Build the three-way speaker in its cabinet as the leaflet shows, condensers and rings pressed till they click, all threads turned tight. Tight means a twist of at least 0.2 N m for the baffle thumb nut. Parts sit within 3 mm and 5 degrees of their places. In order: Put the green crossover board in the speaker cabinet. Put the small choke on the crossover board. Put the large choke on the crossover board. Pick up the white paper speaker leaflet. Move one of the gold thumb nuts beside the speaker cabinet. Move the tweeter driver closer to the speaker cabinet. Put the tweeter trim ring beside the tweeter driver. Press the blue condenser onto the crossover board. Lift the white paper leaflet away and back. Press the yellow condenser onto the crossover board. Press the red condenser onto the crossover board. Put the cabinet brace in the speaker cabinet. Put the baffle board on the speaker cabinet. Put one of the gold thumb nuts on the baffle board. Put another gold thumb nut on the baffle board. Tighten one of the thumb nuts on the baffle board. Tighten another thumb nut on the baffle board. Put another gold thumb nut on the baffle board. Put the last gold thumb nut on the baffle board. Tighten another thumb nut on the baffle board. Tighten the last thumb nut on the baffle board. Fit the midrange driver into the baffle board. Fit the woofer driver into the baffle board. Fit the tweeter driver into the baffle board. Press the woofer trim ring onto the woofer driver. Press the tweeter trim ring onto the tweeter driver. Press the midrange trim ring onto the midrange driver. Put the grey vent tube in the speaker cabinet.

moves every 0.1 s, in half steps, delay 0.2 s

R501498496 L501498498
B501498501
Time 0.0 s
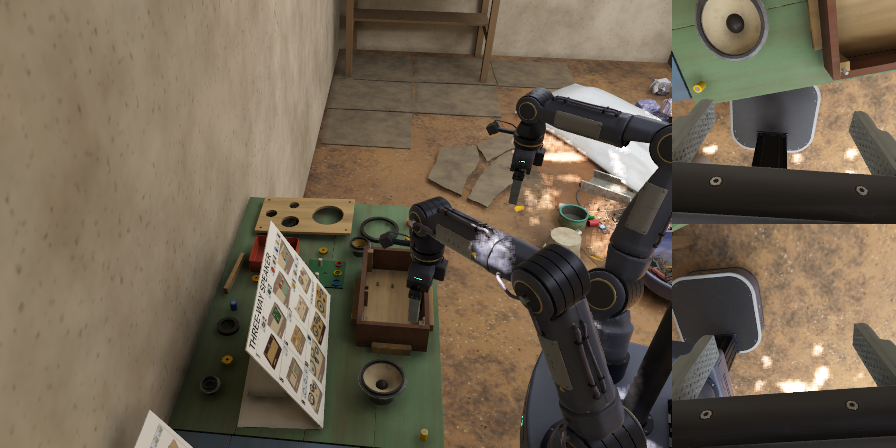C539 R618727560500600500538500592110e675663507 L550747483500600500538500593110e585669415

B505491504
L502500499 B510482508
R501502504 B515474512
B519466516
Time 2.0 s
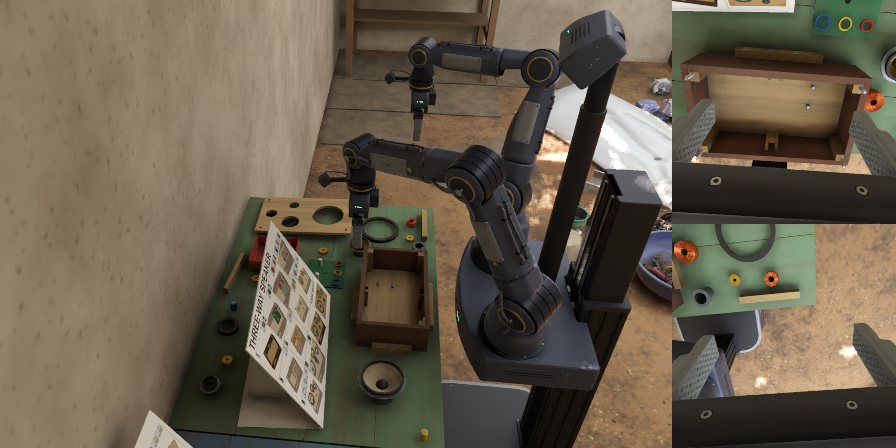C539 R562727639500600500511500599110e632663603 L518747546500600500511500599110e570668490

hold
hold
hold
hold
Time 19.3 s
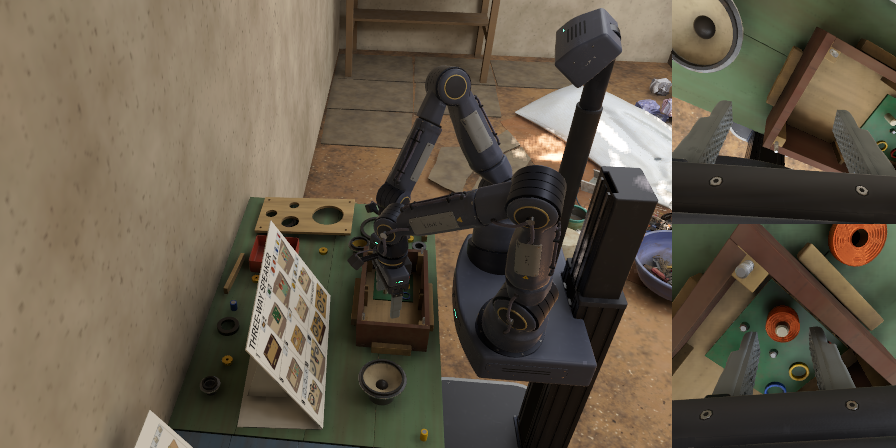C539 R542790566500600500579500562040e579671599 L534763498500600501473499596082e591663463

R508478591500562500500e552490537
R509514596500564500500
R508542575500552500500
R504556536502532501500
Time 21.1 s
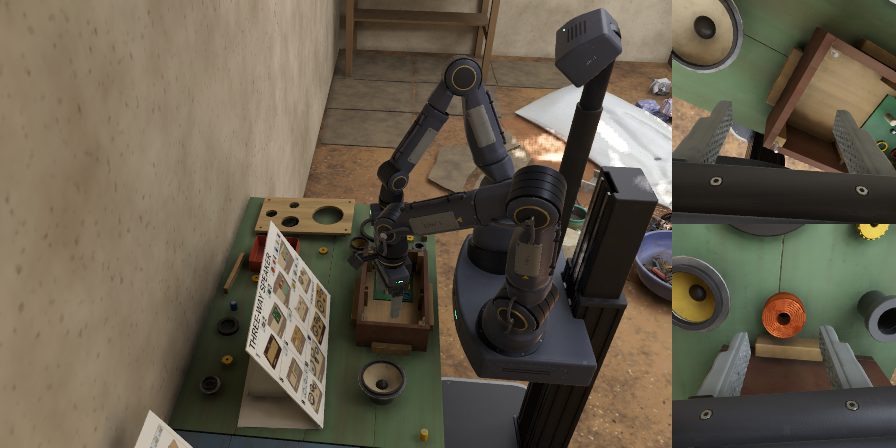C539 R543794589500600500600500507056e584671606 L534762498500600501473499596082e591663463

R502554501
R502542501
R502528501
R502514501
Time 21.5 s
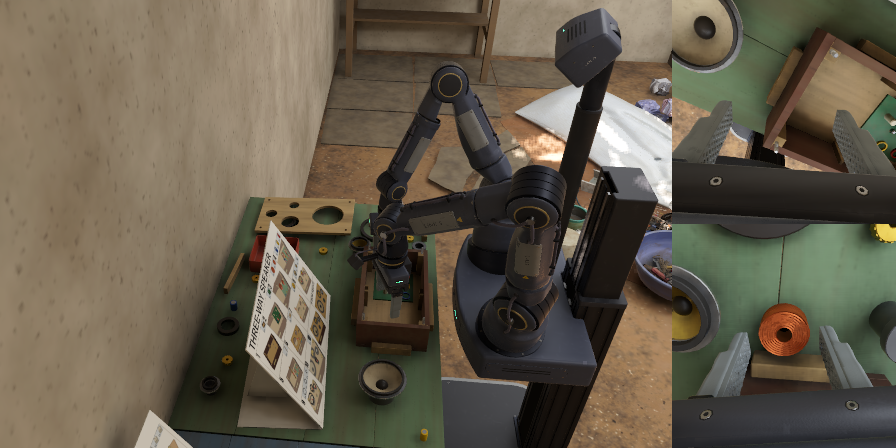C539 R543805589500600500600500507056e573676603 L534763498500600501473499596082e591663463

R501506498
R502500499502498501500
R502498501
hold
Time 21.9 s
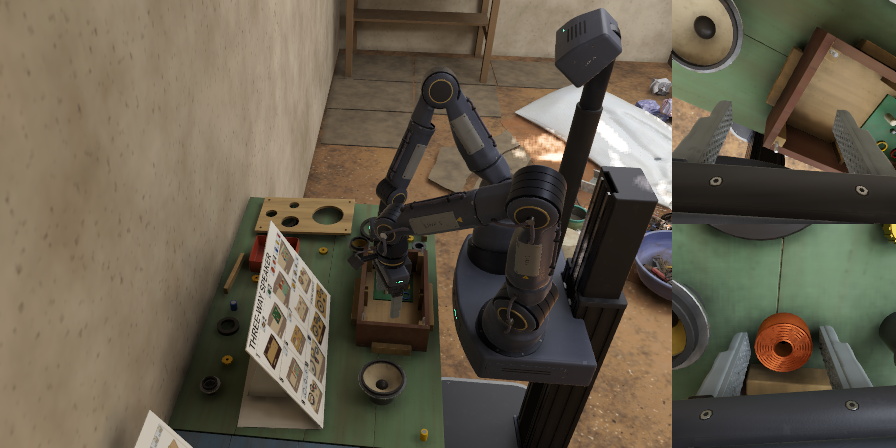C539 R543808589500600500600500507056e571677602 L534762498500600501473499596082e591663463

R500498500500500500460
R500498500500500500460
R502500501500500500460
hold
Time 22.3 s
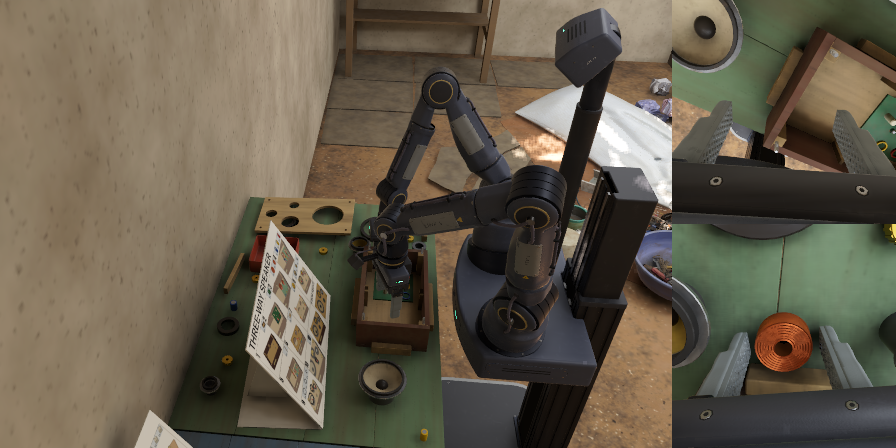C539 R543808589500600501600500508056e571677602 L534762498500600501473499596082e591663463

hold
R502498499
hold
R502498499499500502460
R502498501499500502490
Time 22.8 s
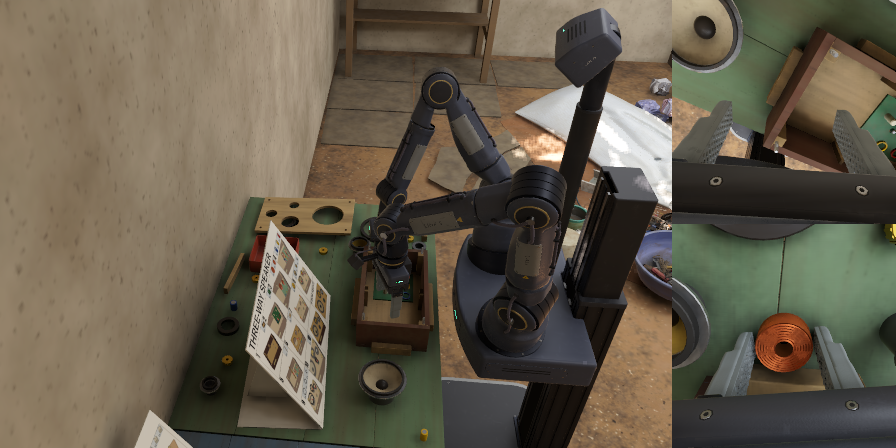C539 R543808589500600501600500508042e571677602 L534763498500600501473499596082e591663463

R502498501500500500490
R500482500500502500490
R500454500
R502426499500498500500
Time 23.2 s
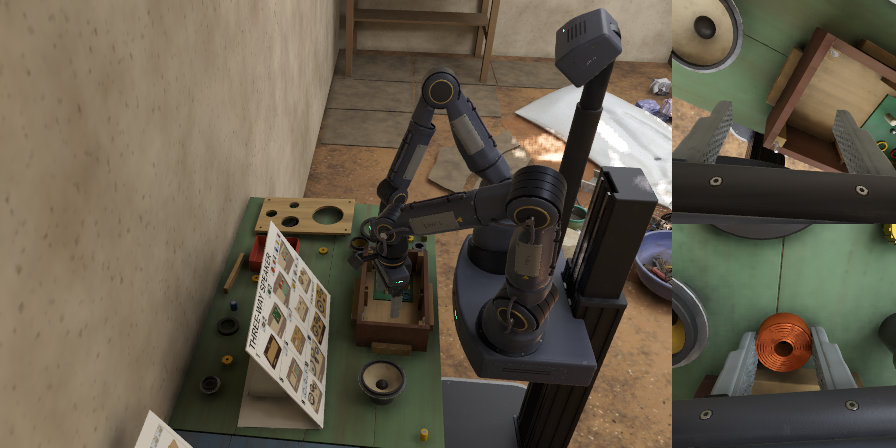C539 R544807589500600500600500508041e572676602 L534763498500600501473499596082e591663463

R504408495500494500500
R500404479500480500500e578470519
R497416458500458500500
R493438434501444498500
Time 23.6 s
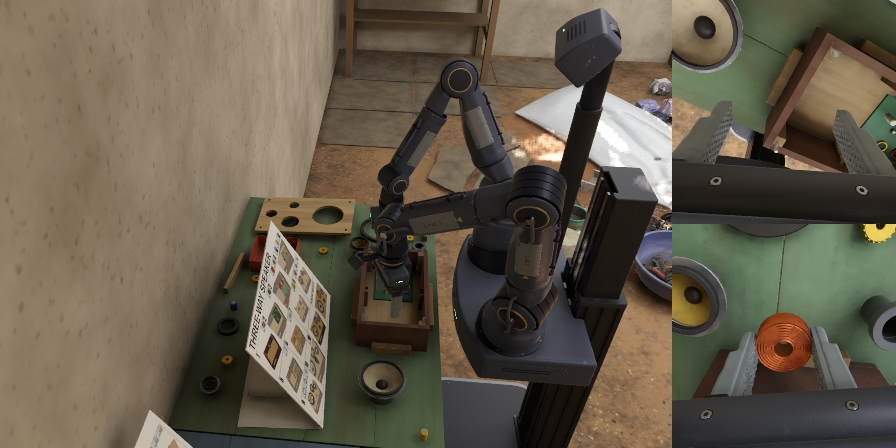C539 R543791588499600500599501511041e589668606 L534762498500600501473499596082e591663463

R491466411501440498500
R492494402500440500500
R492508400500438500500
R494520403500440500500
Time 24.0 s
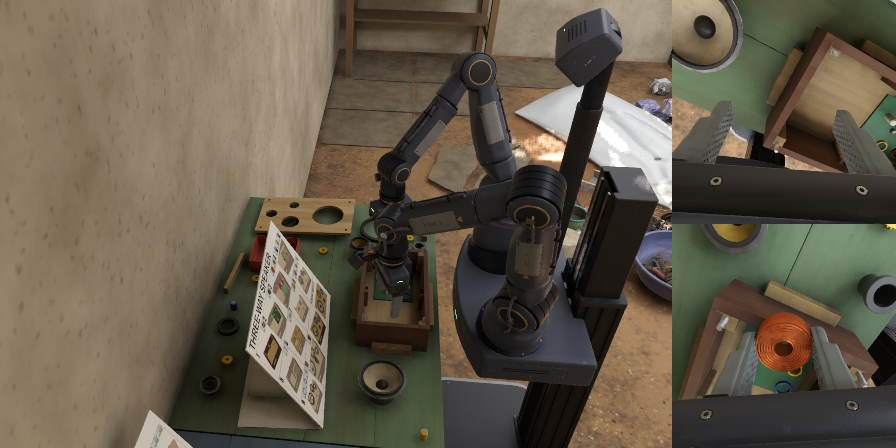C539 R542780572500600501587500550041e588668603 L534763498500600501473499596082e591663463

R493534407498440501500
R494546432498452501500
R497556464500468500500
R501546490500486500500
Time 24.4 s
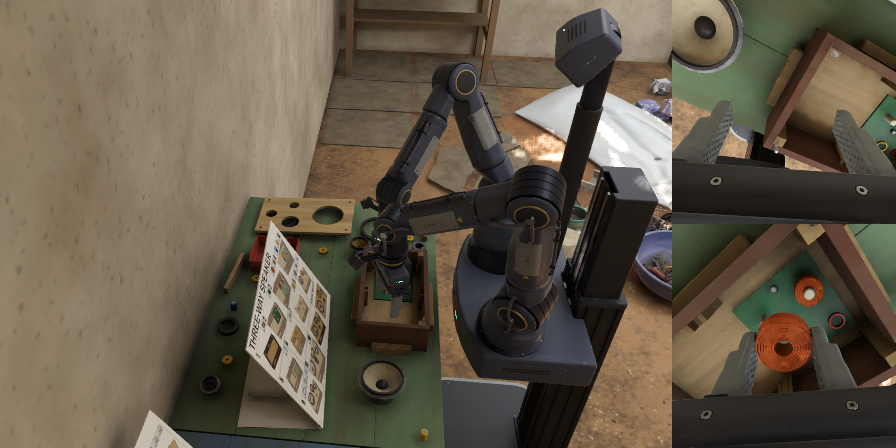C539 R540786552500600500556500583041e574673593 L534763497500600501473499596082e591663463

R502522499
hold
hold
hold
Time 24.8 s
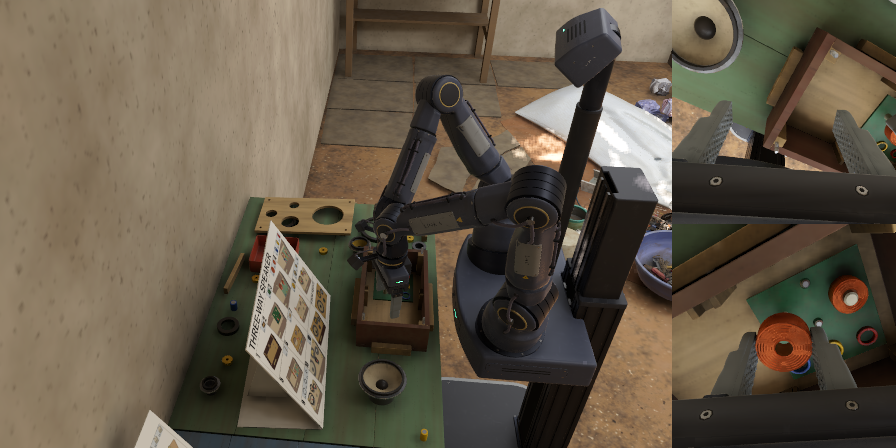C539 R539794549500600500547500588041e569676590 L534763497500600501473499596082e591663463

R501502502
R501506504
R501514504
R501520502
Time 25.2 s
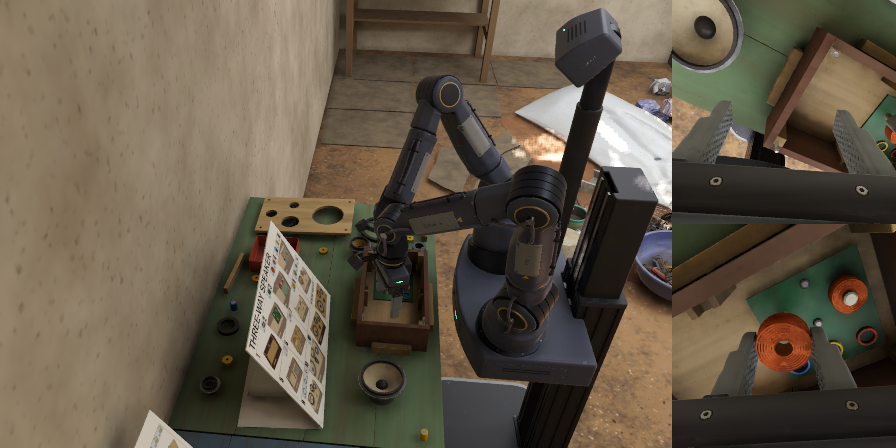C539 R539794549500600500547500588041e569676590 L534763497500600501473499596082e591663463

R502522501
R502522499
R502522501
R502520501e484514498
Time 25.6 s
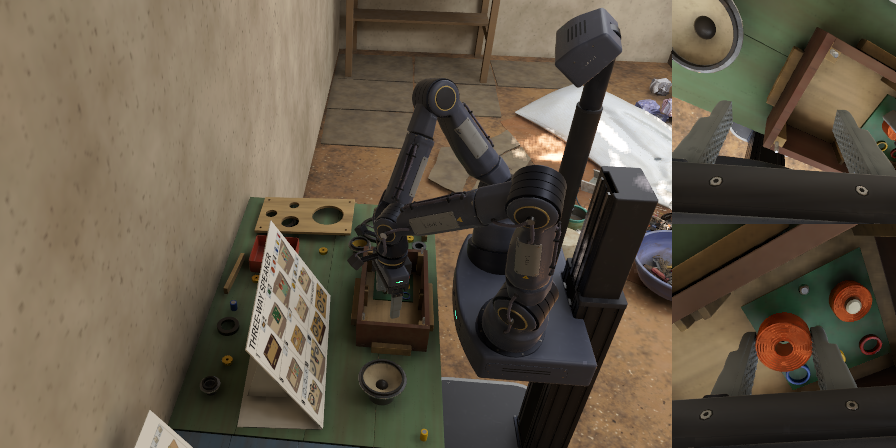C539 R539799550500600500547500588041e565678588 L534763497500600501473499596082e591663463

R502516501
R502512501
R502506501
hold
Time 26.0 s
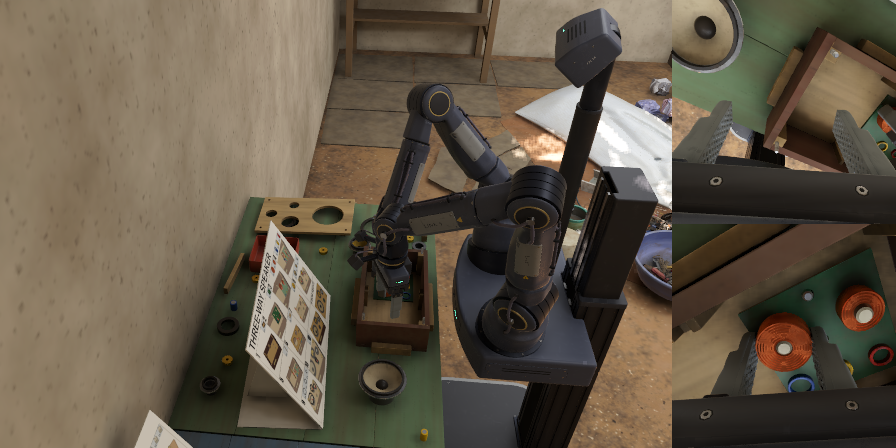C539 R539804550500600500547500588041e563680587 L534763497500600501473499596082e591663463

hold
R502504501498500501510
R502504501498500501509
hold
hold
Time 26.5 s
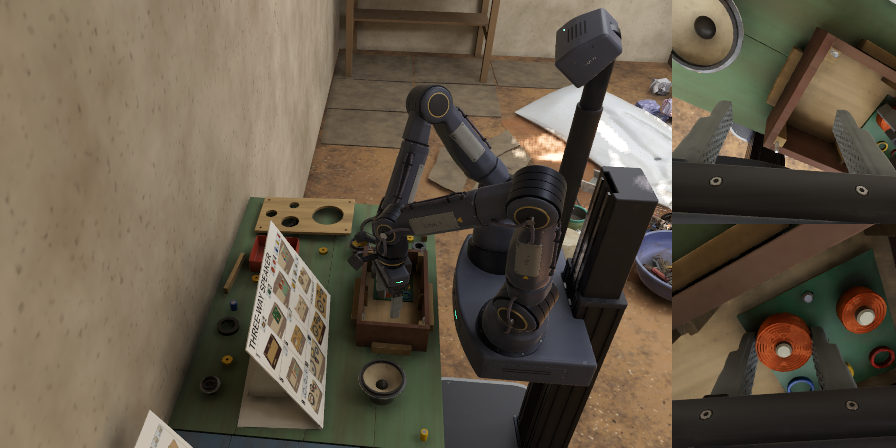C539 R539804550500600501547500588041e563680587 L534763497500600501473499596082e591663463

hold
hold
R503488503
R503458503
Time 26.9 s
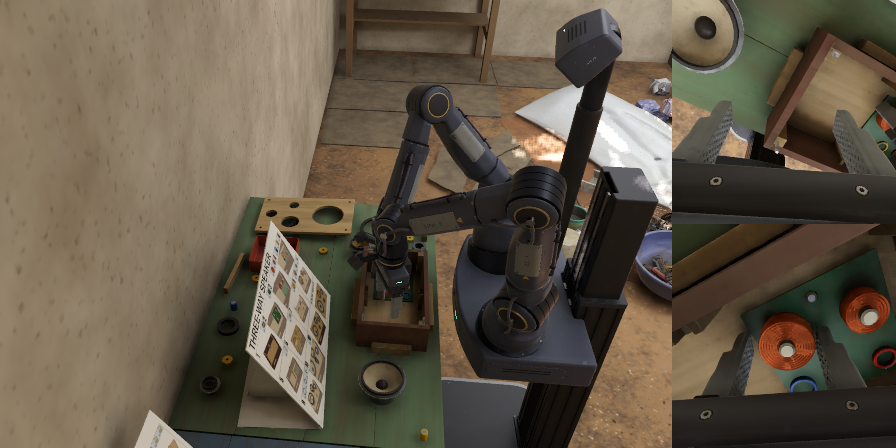C539 R539804549500600500547500588050e563680587 L534763497500600501473499596082e591663463

R496424501496498507500
R483404502491494518500
R460406503480488534500
R432418504470480548500
